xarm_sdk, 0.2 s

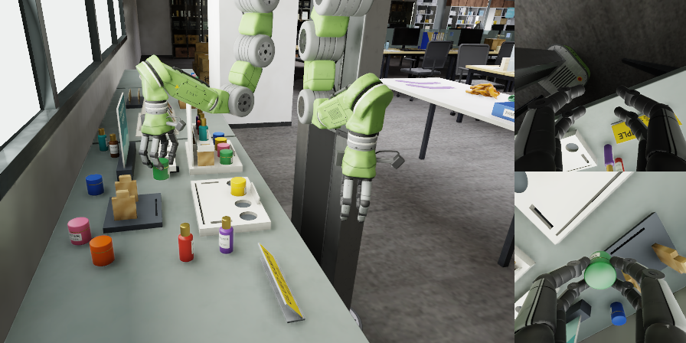R 441 -101 124, 0 -1 -100, 81 59 0, 27, tips 19 -21 146, 18 22 146, -18 22 146, -18 -23 146. L 144 376 130, 0 0 -100, 65 76 0, 45, tips 18 31 146, 18 -30 146, -18 -30 147, -18 31 146. Base. Camera 708 912 536, -46 -79 -39, -87 49 3
right.set_servo_cartesian([441.3, -100.7, 123.8, -179.9, 0.6, 126.2])
right.set_gripper_position(183)
right.move_thumb(18.8, -21.4, 145.9)
right.move_index(18.4, 21.7, 146.1)
right.move_middle(-18.4, 22.4, 146.2)
right.move_ring(-18.4, -22.9, 146.5)
left.set_servo_cartesian([144.2, 375.8, 130.1, 180.0, -0.1, 139.6])
left.set_gripper_position(305)
left.move_thumb(18.3, 30.8, 146.4)
left.move_index(18.4, -30.4, 146.0)
left.move_middle(-18.4, -30.2, 146.6)
left.move_ring(-18.4, 30.5, 146.5)
base.move(0.0, 0.0, 0.0)

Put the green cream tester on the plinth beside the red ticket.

right.set_servo_cartesian([403.0, -58.0, 116.3, -179.6, -0.1, 118.2])
right.set_gripper_position(84)
right.move_thumb(18.6, -14.0, 143.4)
right.move_index(18.4, 10.0, 142.4)
right.move_middle(-18.4, 9.9, 142.4)
right.move_ring(-18.4, -10.2, 142.6)
left.set_servo_cartesian([144.4, 375.7, 130.1, 179.9, -0.1, 139.6])
left.move_thumb(18.4, 30.9, 146.3)
left.move_index(18.4, -30.6, 146.0)
left.move_middle(-18.4, -30.0, 146.5)
left.move_ring(-18.4, 30.7, 146.5)
base.move(0.1, 0.0, 0.0)
